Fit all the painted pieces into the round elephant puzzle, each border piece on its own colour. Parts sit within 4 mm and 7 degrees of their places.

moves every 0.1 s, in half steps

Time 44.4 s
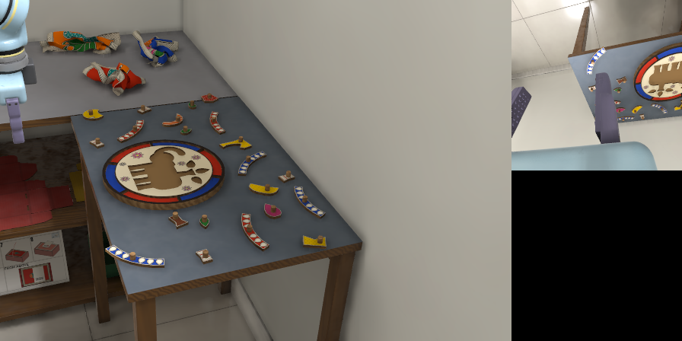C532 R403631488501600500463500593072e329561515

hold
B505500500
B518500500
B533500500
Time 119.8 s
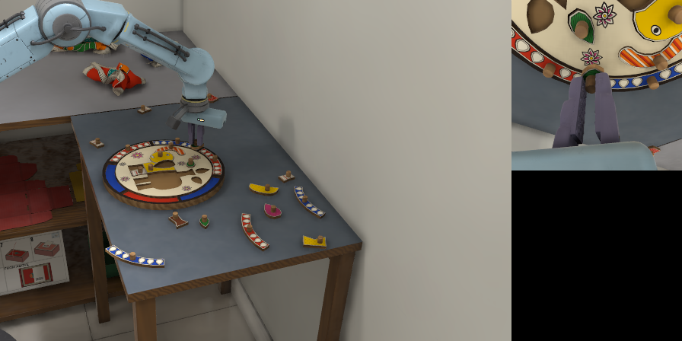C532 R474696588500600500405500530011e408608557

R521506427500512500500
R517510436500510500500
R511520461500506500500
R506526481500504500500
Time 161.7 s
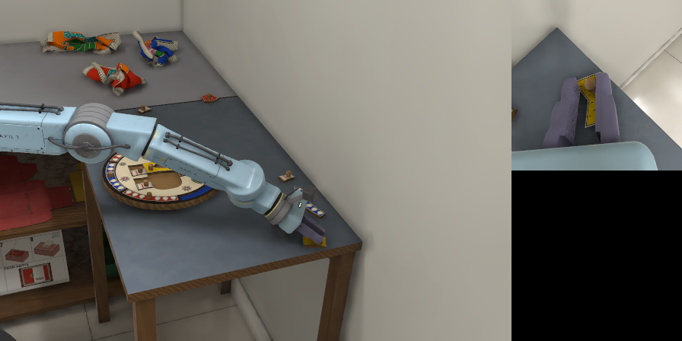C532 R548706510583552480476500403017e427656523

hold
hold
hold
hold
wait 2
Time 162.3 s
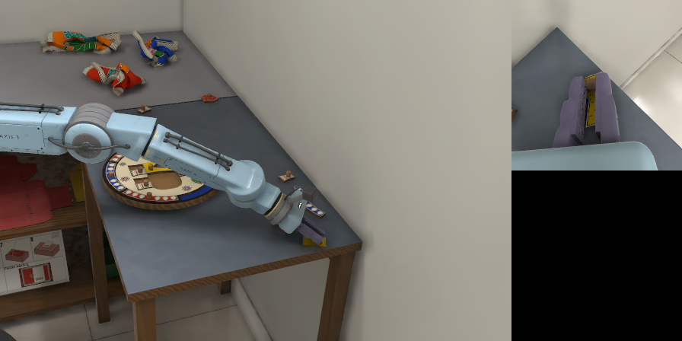C532 R548706510583552480476500403011e427656523

R500476500
R496454504500502500500
R479454513500506500500
R465472520500510500500
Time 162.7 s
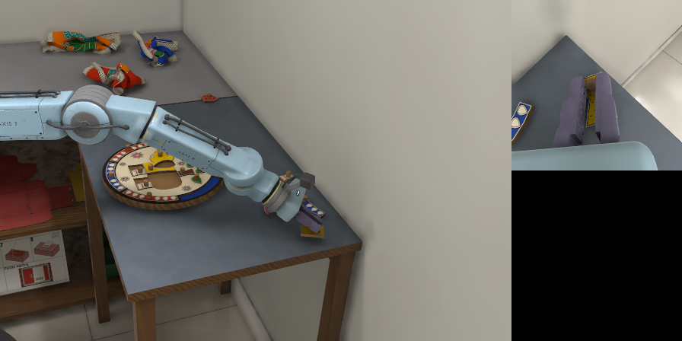C532 R545699512583552477474500404011e427647525

R459478521500514500500
R456480520501516502500
R446488525501520502500
R433496532498524501500e470464609
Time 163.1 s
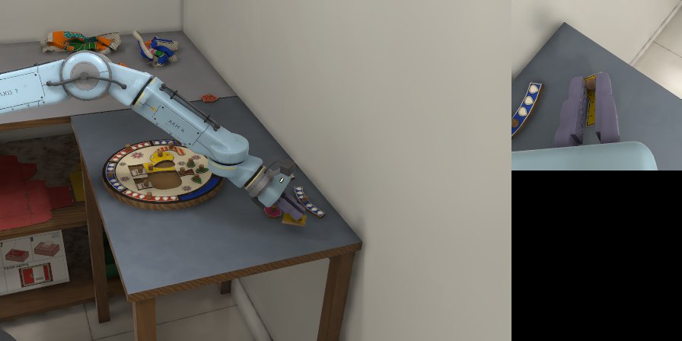C532 R534695517579552468462501408011e423634544

R424498541498526501500
R413500544500532500500
R402502550500534500500
R399502553498534501500
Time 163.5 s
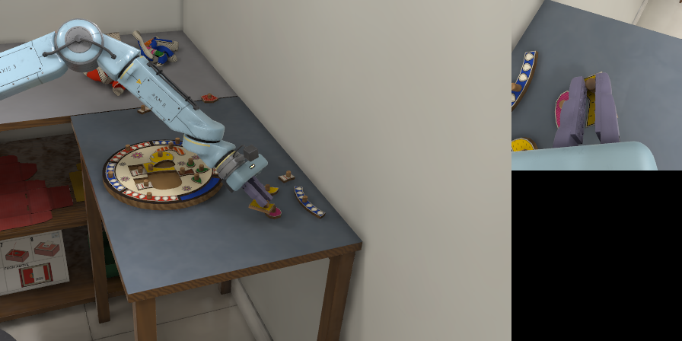C532 R515694527570552451442501419011e413627568

R396502552498536501500
R396502555498536501500
R396504555499536503500
R397504554501536502500
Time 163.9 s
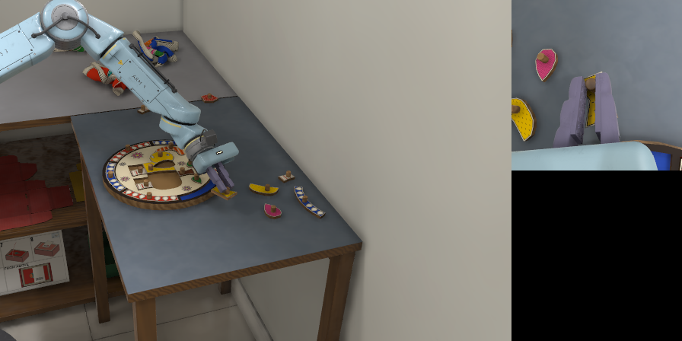C532 R493694538555552434423501436011e401621583

R398504556500536500500
R396502559498536501500
R398502556499536503500
R399504553501534502500
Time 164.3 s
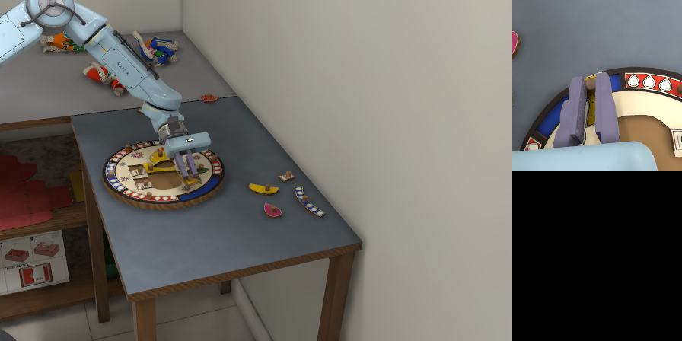C532 R471694549536552423409502459011e391617592

R404504553501532502500
R414508548499530503500
R429514541499526503500
R451526527501518502500
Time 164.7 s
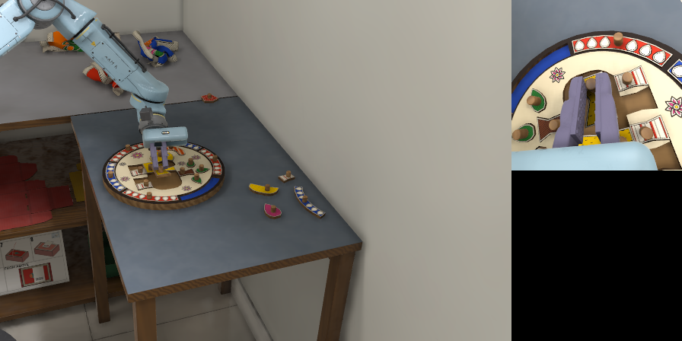C532 R454696558520552417402502478011e383615598

R474530515500508500500
R491520505
R497510504
R501504502501500502500
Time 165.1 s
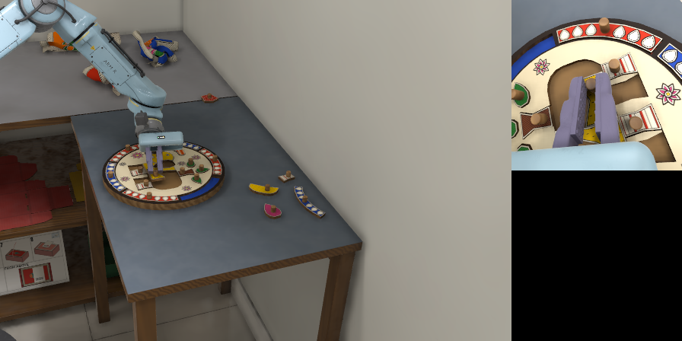C532 R452700559518552417402502480011e383618600

hold
R500500500
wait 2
R500502500
R500506500
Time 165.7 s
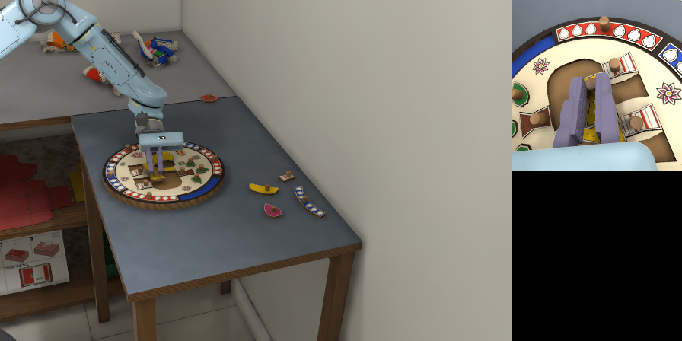C532 R452700559518553417402501480011e383618600

R500512500
R500514500
R500510500
R498506501
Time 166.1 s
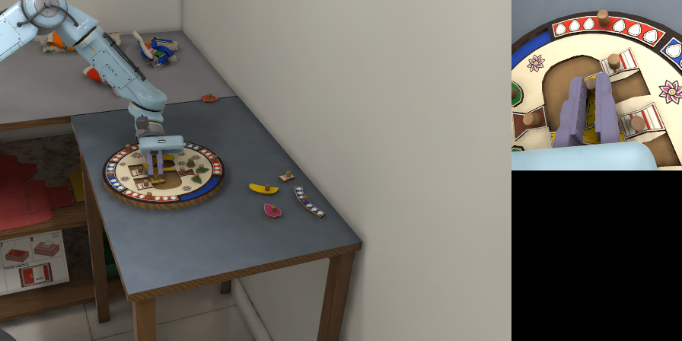C532 R452703559517553417402501480011e384620600

hold
hold
hold
R500500500500500500510
R500500500500502500507
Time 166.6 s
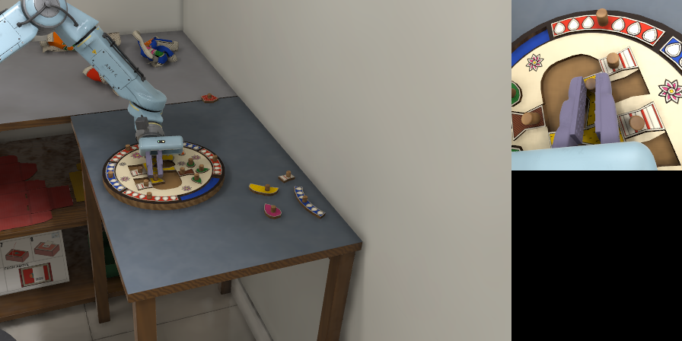C532 R451703560517553417402501480014e384620600

hold
R502500499500500500500
hold
hold
hold
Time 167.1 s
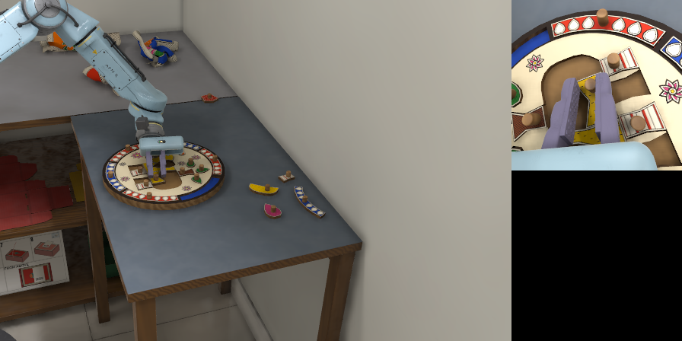C532 R452703559517553417402501481018e384620600

hold
R497482499
R505468502500498500500
R538472510500486500500
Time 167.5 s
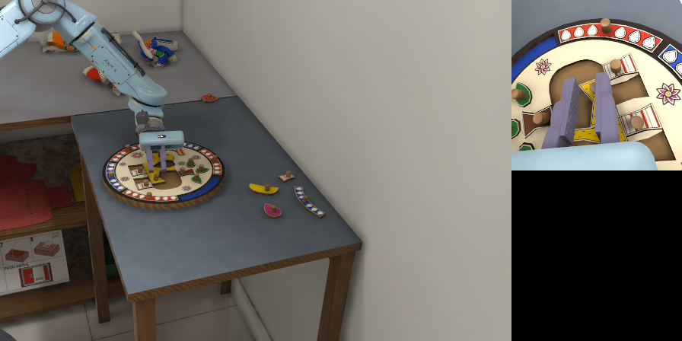C532 R453699560519553417402501479018e383618600

R578484517500474500500
R600492521500466500500
R606498523500464500500e531530491
R607502525500464500500
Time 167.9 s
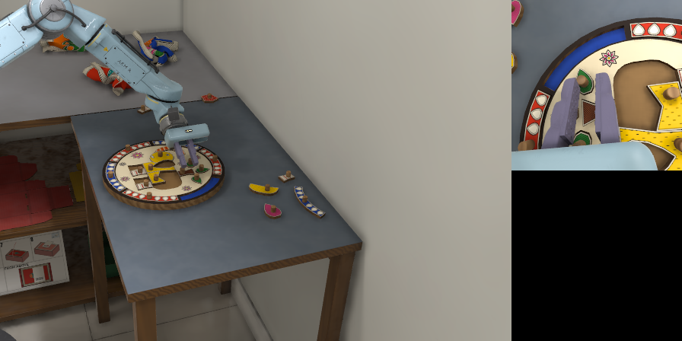C532 R474697564538552424410501456018e388621597

R609502526500464500500
R608502524500462500500
R609502526500462500500
R607502525500462500500
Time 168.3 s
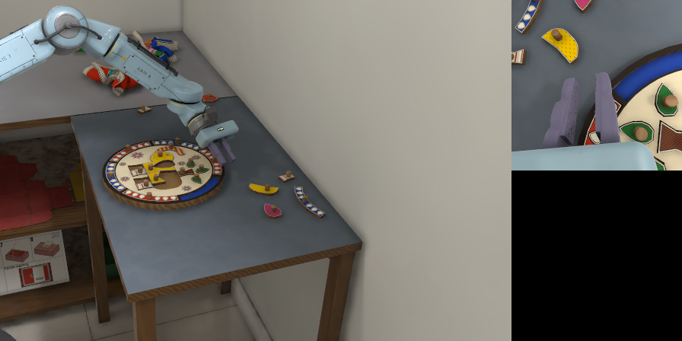C532 R497697570557552436425500434018e397628592

R608500524500462500500
R607502525502464499500
R601502523502466499500
R588504518500470500500
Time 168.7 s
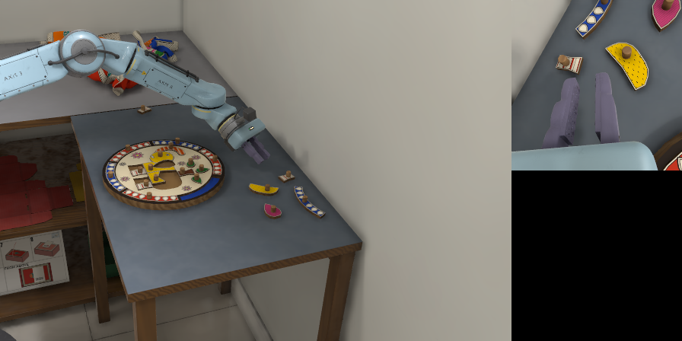C532 R519697575571552452444500417018e408638582

R575508516500474500500
R555514512500480500500
R536518509501486497500
R519514506
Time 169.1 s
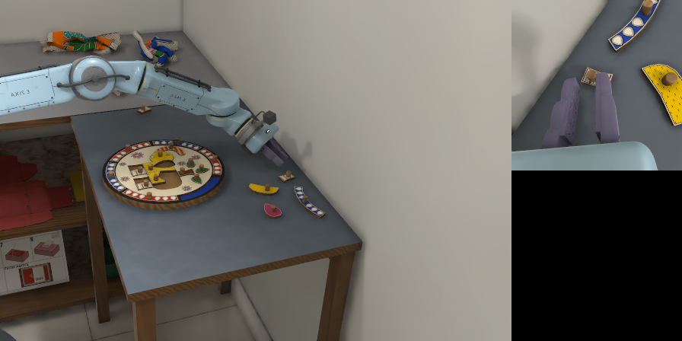C532 R529700577577552462455500410018e415649574

R507510501500498500500
hold
hold
hold
hold
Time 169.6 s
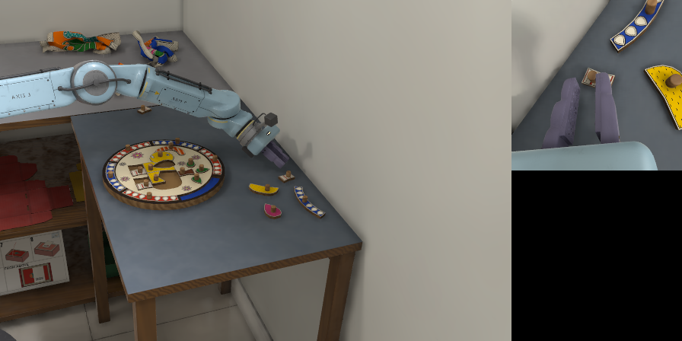C532 R530700577577552462456500410018e416651573

R513502495
R526508489
R521520487
R506524495
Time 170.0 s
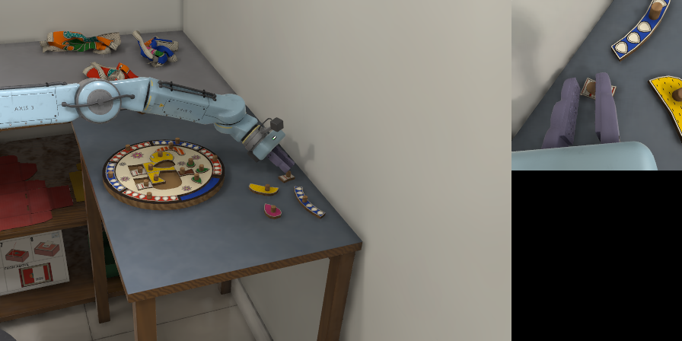C532 R533703575577552462456500410018e419660568

R501520502
R500514500
R500506500
hold
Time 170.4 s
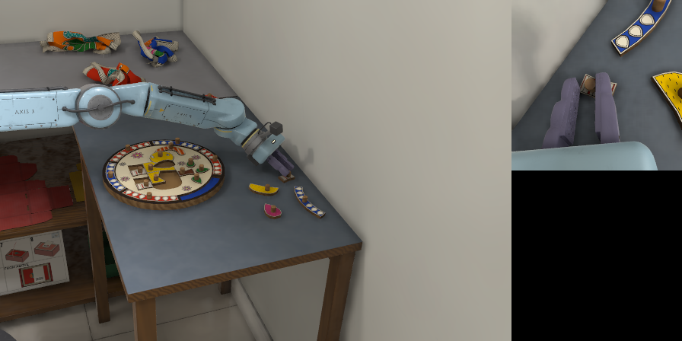C532 R533706576577552462456500410018e419663568

hold
R500500500500500500482
hold
hold
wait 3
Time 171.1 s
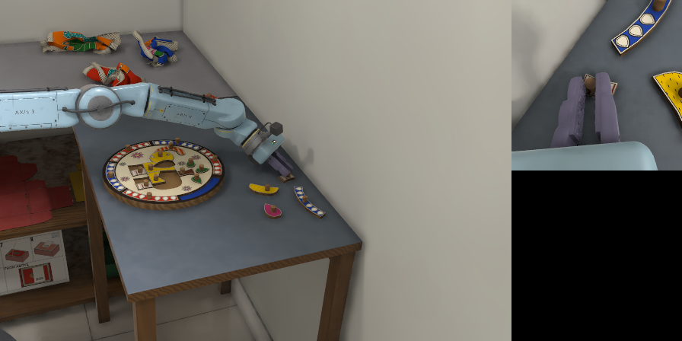C532 R533706576577552462456500410011e419663568

hold
hold
hold
hold
R500476500
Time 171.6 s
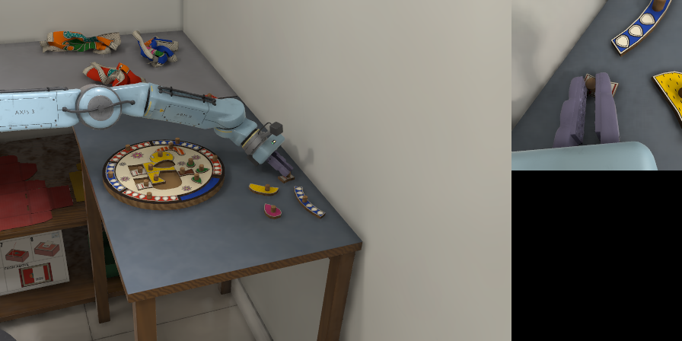C532 R533706576577552462456500410011e419663568

R496454500
R480454501
R467474501500502500500
R458480501
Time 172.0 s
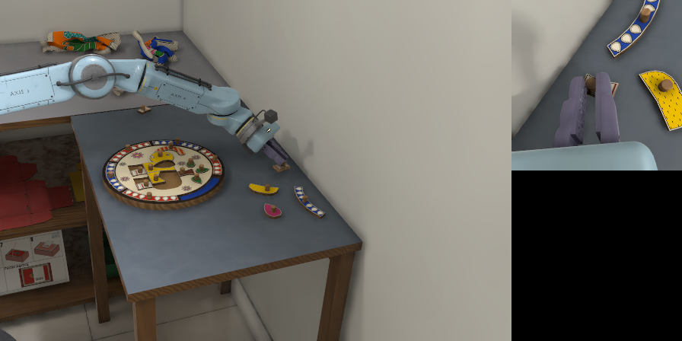C532 R528697576577551462455500411011e416648573

R457482499500504500500
R451486500
R435494499501504502500
R416498498501506502500
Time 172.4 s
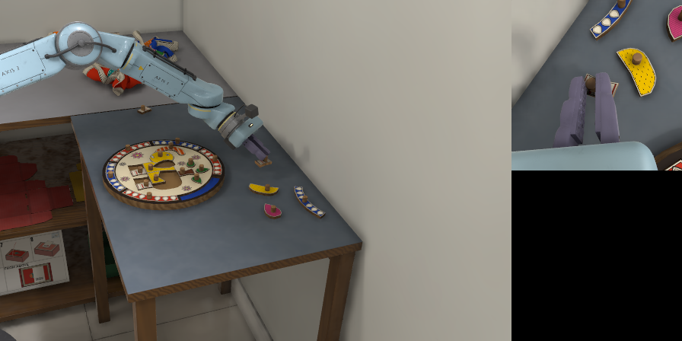C532 R516695575575552460453501412011e407633582

R402498498498508501500
R394500498498508501500
R389500498500508500500
R388500496500508500500
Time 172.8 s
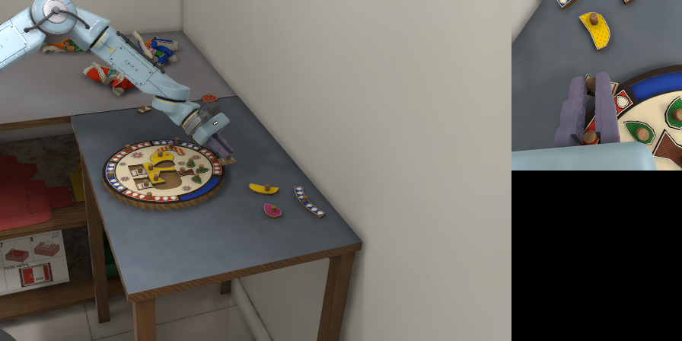C532 R492695575573552456448501414011e391622596

R387500499498508501500
R389502498498508501500
R389502498500508500500e410490552
R386500497500508500500
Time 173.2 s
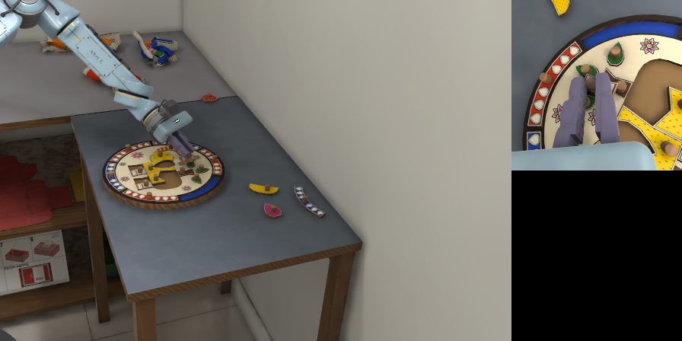C532 R468695574571552453444501417011e371618608

R389500498498508501500
R394500498498508501500
R405504499497506499500
R419510499497506499500
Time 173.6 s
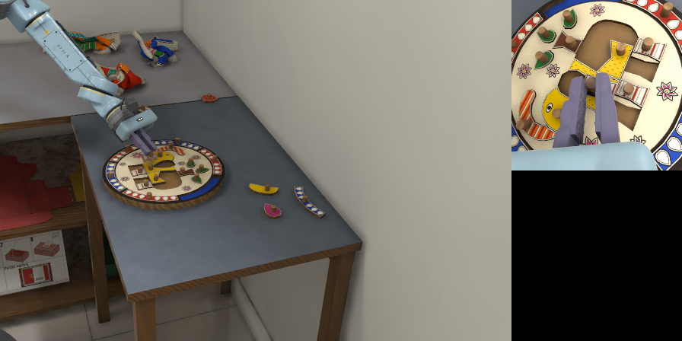C532 R446695574569552449440501420011e352616615

R444520499
R468526498500502500500
R485522501
R496512502
